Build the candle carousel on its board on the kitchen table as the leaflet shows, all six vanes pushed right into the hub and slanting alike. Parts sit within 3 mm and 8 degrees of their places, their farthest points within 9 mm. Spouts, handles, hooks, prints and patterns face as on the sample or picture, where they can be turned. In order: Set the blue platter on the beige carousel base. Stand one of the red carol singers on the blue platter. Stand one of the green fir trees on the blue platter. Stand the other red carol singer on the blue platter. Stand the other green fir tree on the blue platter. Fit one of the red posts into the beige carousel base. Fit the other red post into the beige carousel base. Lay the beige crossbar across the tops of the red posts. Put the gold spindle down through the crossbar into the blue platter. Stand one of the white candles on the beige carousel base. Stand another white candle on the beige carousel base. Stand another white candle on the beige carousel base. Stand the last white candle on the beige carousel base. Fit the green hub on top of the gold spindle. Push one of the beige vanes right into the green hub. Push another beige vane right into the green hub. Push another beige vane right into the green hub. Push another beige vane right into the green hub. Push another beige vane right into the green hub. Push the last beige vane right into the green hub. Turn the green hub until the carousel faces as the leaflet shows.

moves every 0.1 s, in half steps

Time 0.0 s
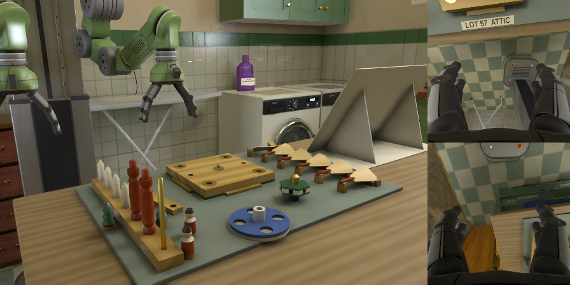C515 R385540444500600500590500543126t518426647i518574647m482574647r482426647e332501496 L464540494500600500410500457126t518574647i518426647m482426647r482574647e413503547

R498498502 L498498502
R498494502 L498494502
R498482502e500482500 L498482502e500482500
R498464500e500466498 L498464500e500466500
R498450500e502456498 L498450500e502456498
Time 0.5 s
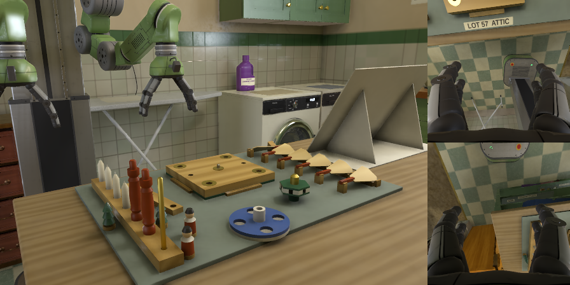C515 R385535444500600500590500543126t518426647i518574647m482574647r482426647e332497496 L464535494500600500410500457126t518574647i518426647m482426647r482574647e413499547

R498448502e502452498 L498448502e502456498
R498452502e500454500 L498452502e502456498
R498458502e500458500 L498456500e500458500
R498458502e500458500 L498458500e500458500
R498462500e500460500 L498462502e500458500
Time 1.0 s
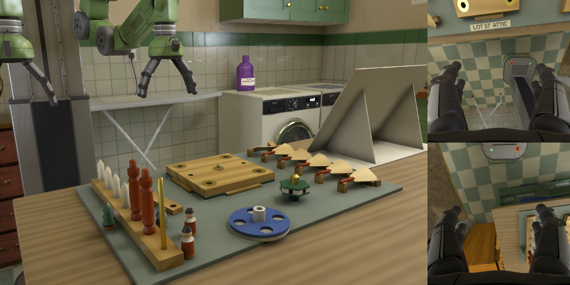C515 R385522444500600500590500543126t518426647i518574647m482574647r482426647e333485496 L464522494500600500410500457126t518574647i518426647m482426647r482574647e413486546

R498474500e500472500 L498474502e498470502
L498488502
Re500498500 Le500498500
hold
hold
hold
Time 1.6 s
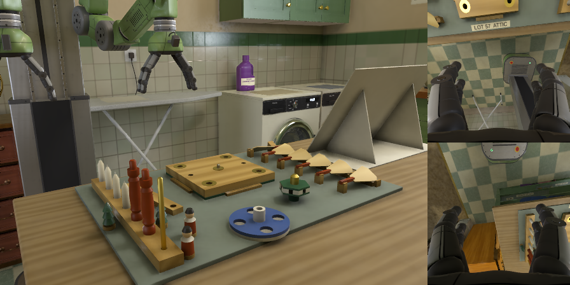C515 R385520444500600500590500543126t518426647i518574647m482574647r482426647e332481496 L464520494500600500410500457126t518574647i518426647m482426647r482574647e413482547

B501501500
B504506501
B510513503
B517522506
B523530508
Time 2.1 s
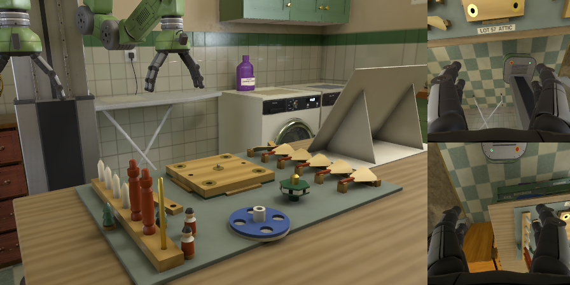C515 R393520443501600500590499545126t518426647i518574647m482574647r482426647e340481494 L472519494501600500410501455126t518574647i518426647m482426647r482574647e420482546

B527538510
B531543511
B535548512
B538551512
B539553513
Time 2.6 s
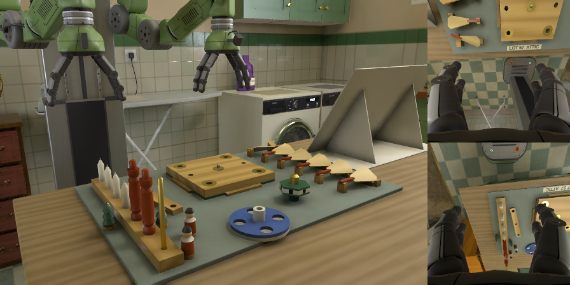C515 R430520440500600500588500548126t518426647i518574647m482574647r482426647e372481489 L507520494500600500413500452126t518574647i518426647m482426647r482574647e450482544

B539553514
B539553514
B538551513
B535548512
B531542510
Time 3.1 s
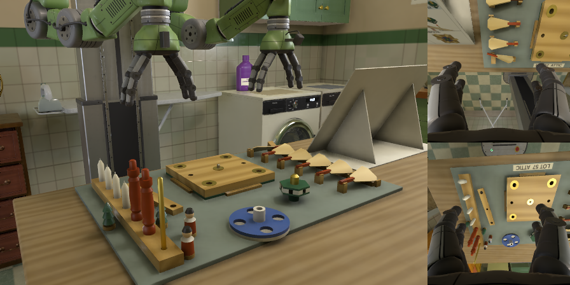C515 R471520438500600500585500553126t518426647i518574647m482574647r482426647e409481484 L544520496500600500415500447126t518574647i518426647m482426647r482574647e485482543

B527536509
B522530508
B516522506
L492496501 B510513503
B504505501
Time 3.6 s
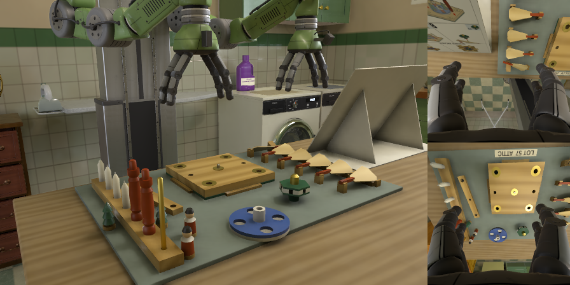C515 R488520438500600500584500555126t518426647i518574647m482574647r482426647e429481483 L560520497500600500416500445126t518574647i518426647m482426647r482574647e502482543

hold
hold
hold
R502500502
hold
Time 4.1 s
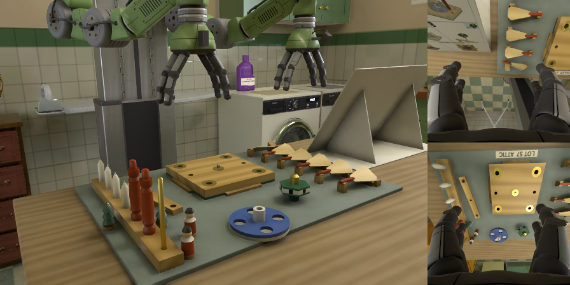C515 R487520438500600500584500555126t518426647i518574647m482574647r482426647e429481482 L559520497500600500416500445126t518574647i518426647m482426647r482574647e503482543

hold
hold
hold
hold
Rt500503500i500498500m500498500r500502500 L494500499500512500500t500497500i500503500m500503500r500497500
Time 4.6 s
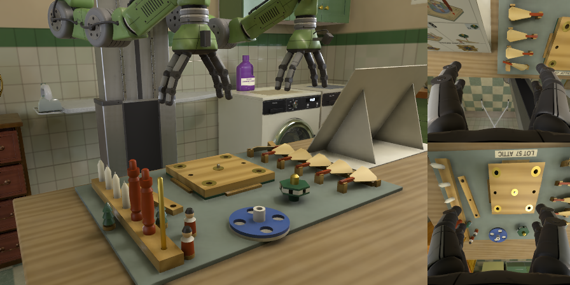C515 R488520438500600500584500555126t518426647i518574647m482574647r482426647e429481482 L560520497500600500416500446126t518574647i518426647m482426647r482574647e503482543

R498500498t500508500i500492500m500492500r500508500 L496502496500530500500t500492500i500509500m500509500r500491500
R505506491498500498500t500512500i500488500m500488500r500512500e502498498 L495506494500552500500t500488500i500512500m500512500r500488500e505520493
R512514481496502496500t500510500i500489500m500489500r500511500 L493510493502570500500t500489500i500511500m500511500r500489500
R521526462491504495500t500508500i500489500m500489500r500511500 L491510489502584500500t500492500i500511500m500511500r500489500
R529534443487504493500t500506500i500489500m500489500r500511500 L489510487502590500500t500494500i500511500m500511500r500489500
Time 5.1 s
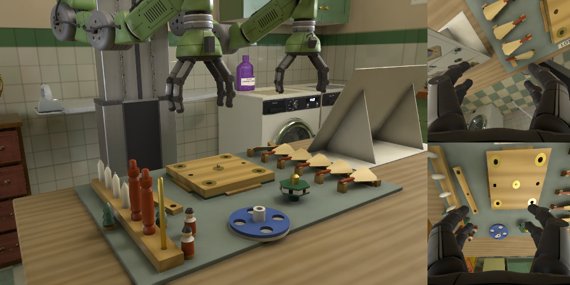C515 R492524431502600496585500553100t518441647i518557647m482558647r482442647e431483480 L558522495500600501400500505100t518559647i518443647m482443647r482557647e504487542

R538544430485506491500t500505500i500489500m500489500r500511500 L489512489502592500500t500495500i500511500m500511500r500489500
R541550424483508489500t500505500i500489500m500489500r500511500 L489512489502592500500t500494500i500511500m500511500r500489500
R543552422481506488500t500507500i500489500m500489500r500511500 L491510489500592500500t500493500i500511500m500511500r500489500
R545552420481506488500t500508500i500489500m500489500r500511500e511520487 L489512491500592500500t500492500i500511500m500511500r500489500e496502500
R543552420481508488500t500509500i500489500m500489500r500511500e507504487 L489512491502592500500t500492500i500512500m500512500r500488500e492494503
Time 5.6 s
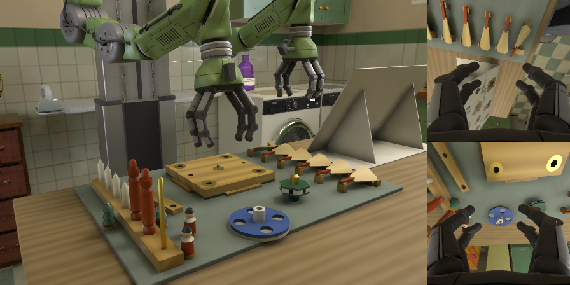C515 R504538410510598480588500548073t518452647i518541647m482541647r482459647e439490472 L556526492502600502440500580073t518548647i518459647m482459647r482541647e503490541

R543552422481508490500t500509500i500488500m500488500r500512500e509498487 L489512491500592498500t500491500i500512500m500512500r500488500e494496503
R543552422481506490500t500509500i500489500m500489500r500511500e513498487 L489512489500592498500t500491500i500512500m500512500r500488500e494504503
R545550420481506490500t500509500i500494500m500494500r500506500 L489510489500594498500t500491500i500505500m500505500r500495500
R541548426483506491500t500511499i500496499m500496499r500504499e522498478 L489512489500594500500t500489500i500505500m500505500r500495500e496506500
R536544436485506491500t500504499i500493498m500493498r500507498 L491512489500592500500t500495499i500502499m500502499r500498499
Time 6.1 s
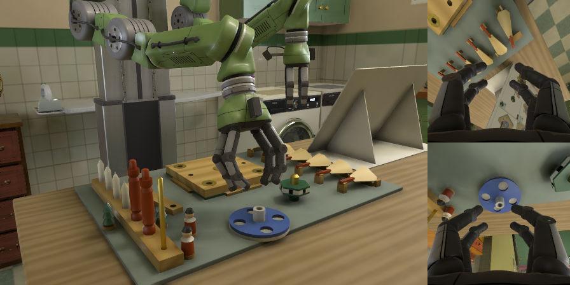C515 R516553389516592465591500542047t518467647i518529647m482529647r482471647e448489463 L554530488503600499523500597046t518533647i518471647m482471647r482529647e501491542

R521538462489504495500t500514497i500477493m500477493r500523493 L489512491500592498500t500491498i500516496m500516496r500484496e496506500
R507526483t500504500i500501500m500501500r500499500 L489510491500594498500t500498500i500501500m500501500r500499500
R498516498t500509498i500493498m500493498r500507498 L487510491500594498500t500496501
Rt500498501i500512503m500512503r500488503 L489510491498594498500t500498501e502514496
L489510491498592500500
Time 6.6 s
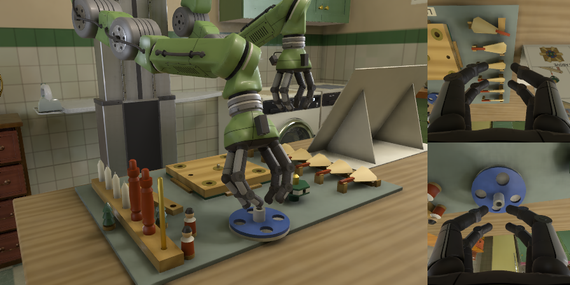C515 R518558385517591462591500541032t518474645i518523645m482523645r482477645e451489460 L551533485502600496590500544038t518527647i518474647m482474647r482526647e500494542

L491510489498592500500
Rt500498501 L491512489498592500500
L491512489500592500500e507510491
L491510489500592500500e505500491
Re502494498 L489512491498592500500e505502491
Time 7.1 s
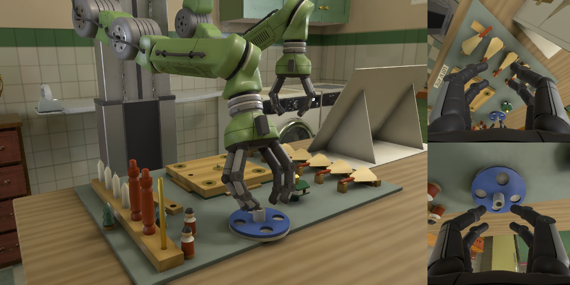C515 R519558384517591462591500541041t518471647i518528646m482528646r482472646e451489460 L549536482497600495591500459038t518527647i518473647m482473647r482527647e502497540

L489510491498588500500e505502491
L491508491498580500500e507502489
L493506493498560500500e505500491
L495504494500538500500e503496494
L498500498500518500500
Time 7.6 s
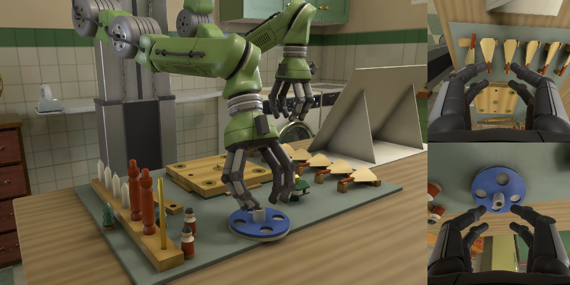C515 R519558384517591462591500541041t518471647i518528646m482528646r482472646e451488460 L548539479494600497555500417038t518527647i518473647m482473647r482527647e503497538

hold
hold
hold
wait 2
R498496502 L496498502
R496496502
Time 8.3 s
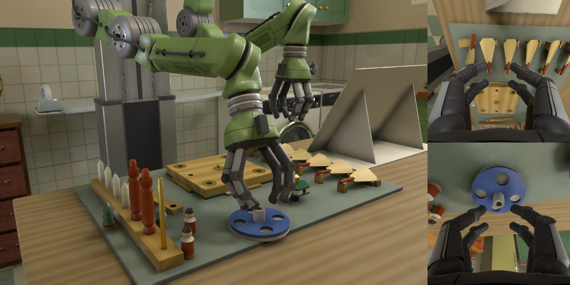C515 R519557385517591462591500541041t518471647i518528646m482528646r482472646e451488460 L548539480494600496555500416038t518527647i518473647m482473647r482527647e503497539

Re494534505 L496498502
hold
hold
R500508500
R500520502500500498500
R498524502
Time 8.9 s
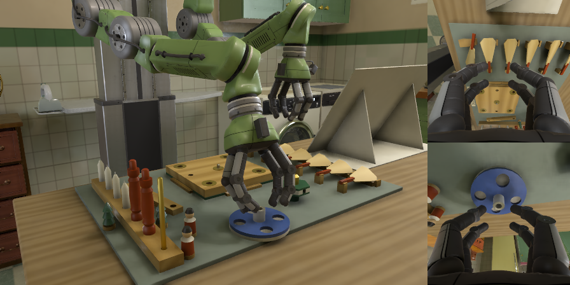C515 R519560385518591462591500541041t518471647i518528646m482528646r482472646e451488460 L548538480494600496555500416038t518527647i518473647m482473647r482527647e503497539

R498522500
R498512500
hold
hold
hold
Rt500506500i500495500m500495500r500505500
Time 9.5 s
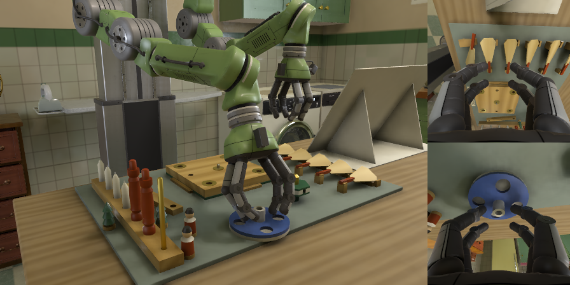C515 R519563385518591462591499541041t518471647i518528646m482528646r482472646e451489459 L548538480494600496555500416038t518527647i518473647m482473647r482527647e503497539

Rt500511500i500489500m500489500r500511500
Rt500512500i500488500m500488500r500512500
Rt500502500i500498500m500498500r500502500
Rt500510496i500486495m500486495r500514495
Rt500522490i500470485m500470485r500530485
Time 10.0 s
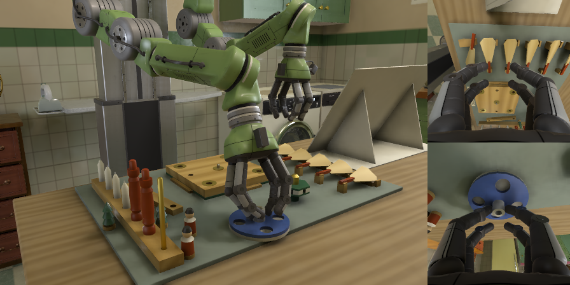C515 R519563385518591462591499541017t518484646i518516645m482513644r482487644e451489459 L548539480494600496555500416038t518527647i518473647m482473647r482527647e503497539

Rt500533481i500457472m500457472r500543472
R498498502t500533481i500457471m500467477r500533477
Ri500456471
Rt500531482i500457472m500470480r500530480
Rt500530483i500458474m500471481r500529481
Rt500529483i500459474m500472481r500528481
R498492502t500528484i500460476m500473482r500527482
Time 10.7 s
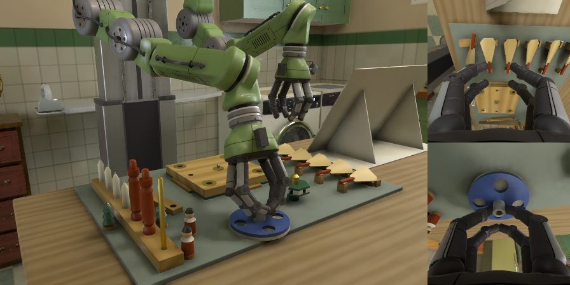C515 R519563385518591462591499541014t518486645i518516645m482505641r482495641e451489459 L548538480494600496555500416038t518527647i518473647m482473647r482527647e503497539

R498480502t500527485i500462477m500474483r500526483
R494470519t500526486i500462478m500475484r500525484
R484468548500498500500i500463479m500476485r500524485
R475472577500496500500t500526487
R472478593500496500500t500525487
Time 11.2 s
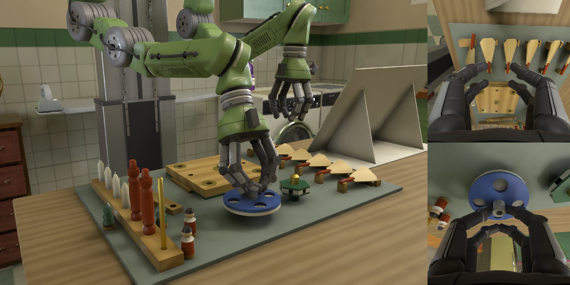C515 R515556396519590462590499543014t518486645i518516645m482505641r482495641e445493468 L548539480494600496555500416038t518527647i518473647m482473647r482527647e503497539

R471482601500496500500
R471484603500496500500i500465480m500477486r500523486
R471484603500496502500
R471484603500496502500t500524488i500465481m500478487r500522487
R471484603500496500500
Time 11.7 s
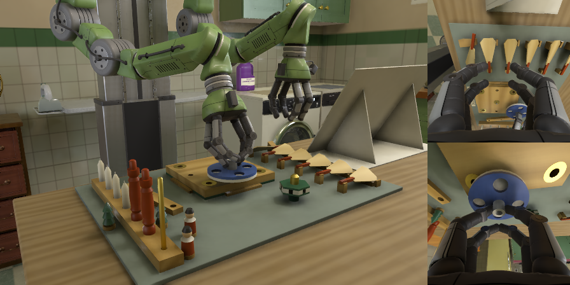C515 R507551424520590462589500546014t518486645i518516645m482505642r482495642e430499485 L548539480494600496555500416038t518527647i518473647m482473647r482527647e503497538

R469486603500496500500e444500547 Le500502500
R471488597502496502500i500466481m500479487r500521487
R474494589502496502500i500466482m500479488r500521488
R482508566t500523488i500467482
R491520533500498500500t500523489
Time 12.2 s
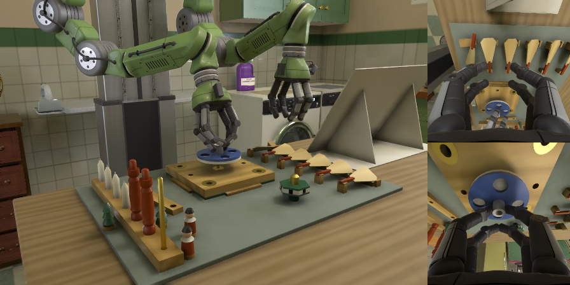C515 R501550446521590463587500549014t518486645i518516645m482505642r482495642e416500495 L547538480494600496555500416038t518527647i518473647m482473647r482527647e503497538

R497522510
hold
Ri500468483m500480488r500520488
Rt500522489i500469484m500481489r500519489
R496498502
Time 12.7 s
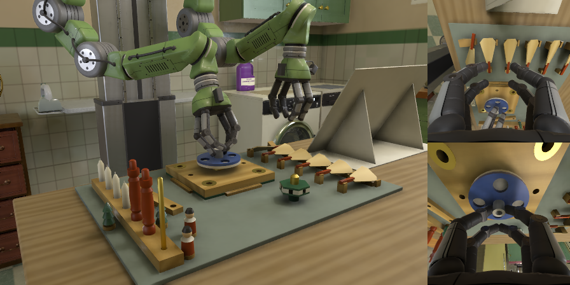C515 R501553446521590463587500549015t518485646i518516645m482505642r482495642e415501496 L548539480494600496555500416038t518527647i518473647m482473647r482527647e503497538

Rt500521490i500470485m500482490r500518490
R498500500500502500500
R498504498500512500500
R496508498500522502500
R496510498500516502500
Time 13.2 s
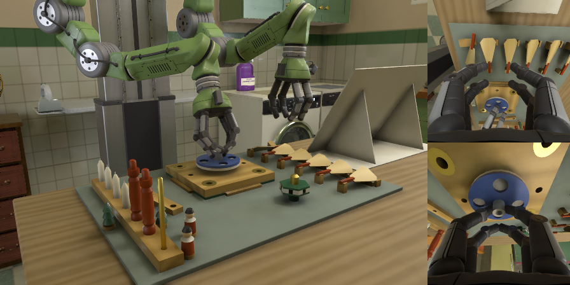C515 R501554446516591461592501540015t518485646i518516645m482505642r482495642e417501495 L548539480494600496555500416038t518527647i518473647m482473647r482527647e503497538

R498510500500506500500
R498510502
R498508502
hold
R498500500i500471486m500483491r500517491
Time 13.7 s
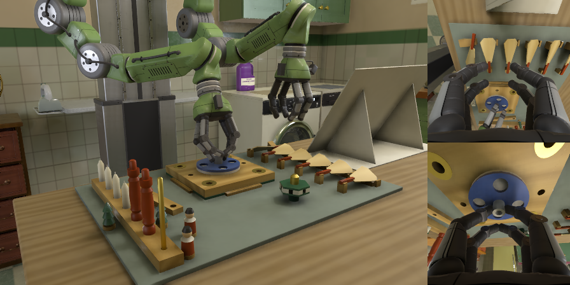C515 R501556446516591461592501539015t518485646i518516645m482505642r482495642e417501495 L548538480494600496555500416038t518527647i518473647m482473647r482527647e503497538

hold
hold
Rt500515493i500477490m500487493r500513493 L502492496
R498500502t500505498i500492497m500495498r500505498 L507486487
Rt500499500i500501500m500501500r500499500 L512476477
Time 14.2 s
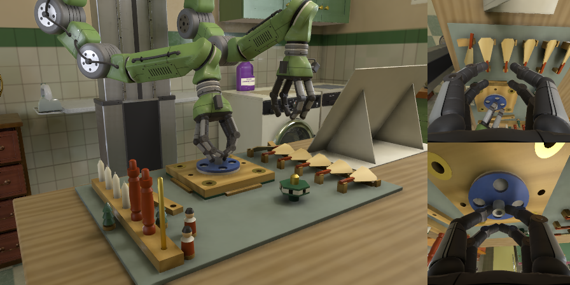C515 R501557446516591461592501539016t518484646i518517646m482506642r482494642e417502495 L549537478494600496555500416038t518527647i518473647m482473647r482527647e504496537

Rt500499500i500501500m500501500r500499500 L516472472
R498500500t500499500i500502500m500501500r500499500 L514474477
Rt500498500i500502500m500502500r500498500 L509482483
R498498500t500494500i500506500m500508501r500492501 L503490494
R498494502t500490500i500509500m500515502r500485502
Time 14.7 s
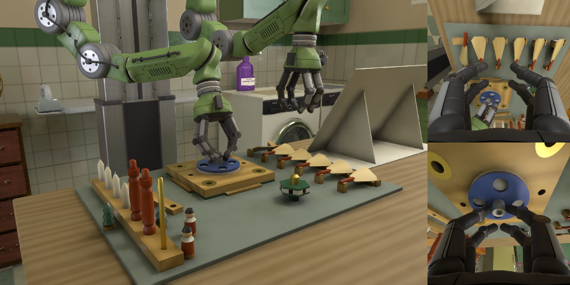C515 R501557446516591461592501539027t518479646i518522646m482512643r482488643e417502495 L552532473494600496555500416038t518527647i518473647m482473647r482527647e508492532

R498482500500502500500t500493500i500507500m500515503r500485503
R495472492500504500500i500504501m500512503r500488503
R489470465496516498500
R484474433494530499500t500499500r500496501
R480474411492540499500m500502500
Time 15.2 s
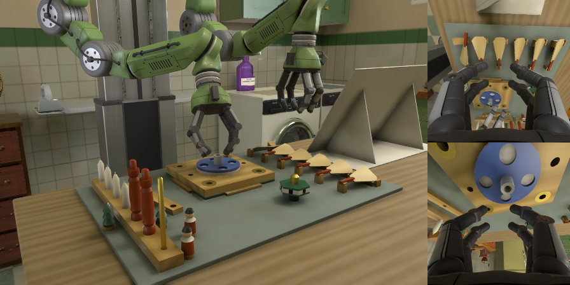C515 R498550435510589456597501524038t518473646i518527647m482526646r482474646e420500493 L552532473494600496555500416038t518527647i518473647m482473647r482527647e508492532

R477476402490544499500
R476476396490546499500m500501500
R476476396490548499500e528496477 Le498490502
R477474398488548501500
R476474396488548503500
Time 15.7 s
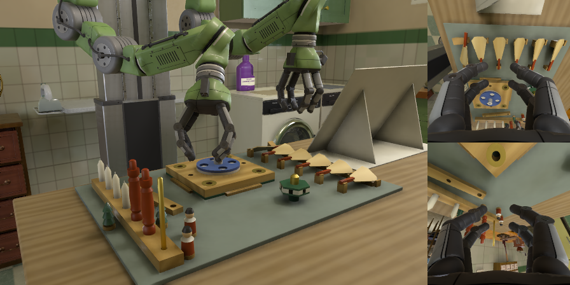C515 R492543406489585448598500480038t518473646i518527647m482527646r482473647e433498483 L552532473494600496555500416038t518527647i518473647m482473647r482527647e508491532

R476474396488546503500 L498498500
R477476398490546503500
R479478403490542503500
R482480415492536505500
R487484441494526503500
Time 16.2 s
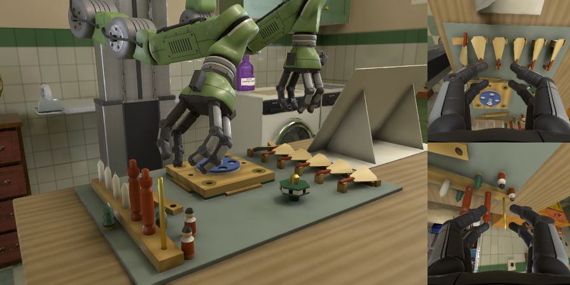C515 R486538380466580450583501445038t518473646i518527647m482527646r482473647e448488464 L552532473494600496555500416038t518527647i518473647m482473647r482527647e508491532

R491488467496516500500
R493494489498508500500
R496496498498502500500
hold
hold
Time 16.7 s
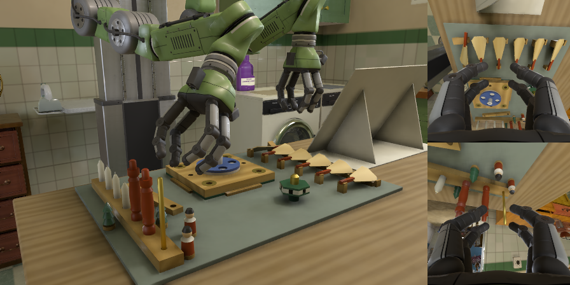C515 R485537377463579451580500440038t518473646i518527647m482527646r482473647e451485460 L552532473494600496555500416038t518527647i518473647m482473647r482527647e508491532

hold
hold
hold
R498500502
hold
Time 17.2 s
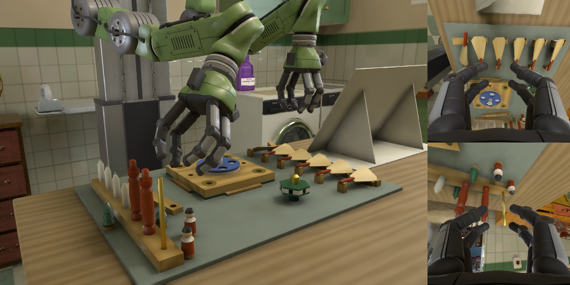C515 R485537377463579451580500440038t518473646i518527647m482527646r482473647e451485460 L552532473494600496555500416038t518527647i518473647m482473647r482527647e508491532

hold
hold
R498502500 L498504502
R498516500e504502496 L498516502e502516498
R498526502e504510496 L498526500e502524498
R498524502e504516496 L498524500e502524498
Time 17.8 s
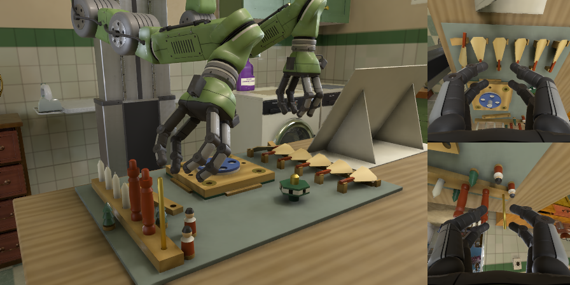C515 R485541377463579451580500440038t518473646i518527647m482527646r482473647e451486460 L552535473494600496555500416038t518527647i518473647m482473647r482527647e508494532

R498520500e504518496 L498518500e502520498
R498516500e502518496 L498514502e502518498
R498516502e502518498 L498516502e502518498
R498514502e502518498 L498516502e502518498
R498516502e504518498 L498516500e502518498
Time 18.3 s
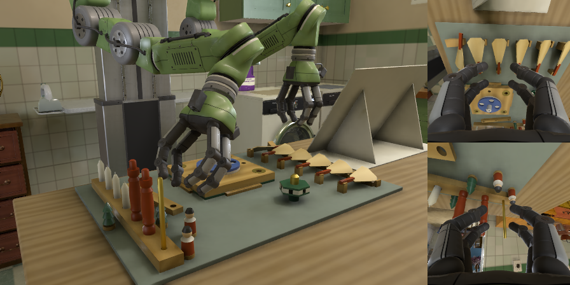C515 R486546377464579451580500441038t518473646i518527647m482527646r482473647e451492460 L552541473494600496555500416038t518527647i518473647m482473647r482527647e508499532

R498518502e504518496 L498518500e502518498
R498518502e502518496 L498518500e502520498
R496516502e502518496 L498518502e502520498
R496516502e502516496 L498516502e502518498
R498512500e504514496 L498512502e502514498
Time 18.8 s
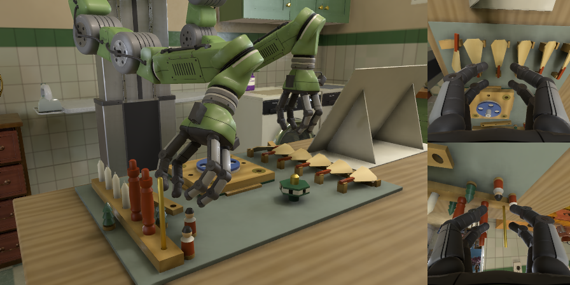C515 R485551377463579451580500441038t518473646i518527647m482527646r482473647e451497460 L552546473494600496555500416038t518527647i518473647m482473647r482527647e508504532

Re504512496 Le502510496
Re502506498 Le504506496
hold
hold
R496500502e502510498
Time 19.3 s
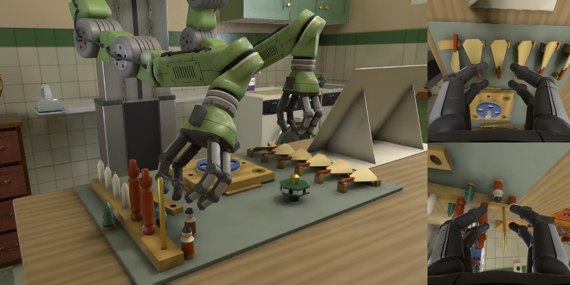C515 R486552377464579451580500441038t518473646i518527647m482527646r482473647e451499460 L552547473494600496555500416038t518527647i518473647m482473647r482527647e508506532

R496508502
R498520502
R498532502
R498542502
R498536500498500500500
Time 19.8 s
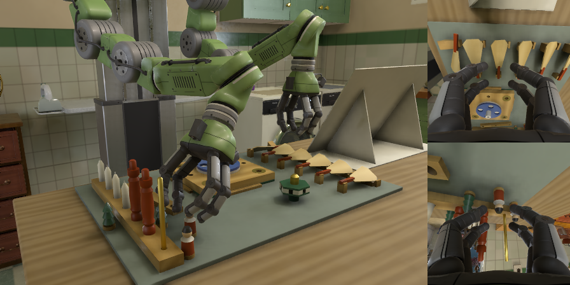C515 R485559377463579451580500440038t518473646i518527647m482527646r482473647e451502460 L552547473494600496555500416038t518527647i518473647m482473647r482527647e508506532

R498526502
R496512502
hold
hold
hold
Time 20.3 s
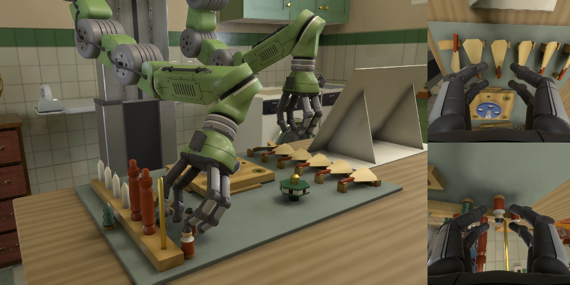C515 R485562377463579450580500440038t518473646i518527647m482527646r482473647e451503460 L552547473494600496555500416038t518527647i518473647m482473647r482527647e508506532

hold
Rt500502500i500497500m500498500r500503500
Rt500508500i500491500m500492500r500508500
Rt500511500i500487500m500488500r500512500
Rt500511500m500489500r500511500
Rt500508498i500487496m500488496r500513496
Rt500499500i500499499m500499500r500502500
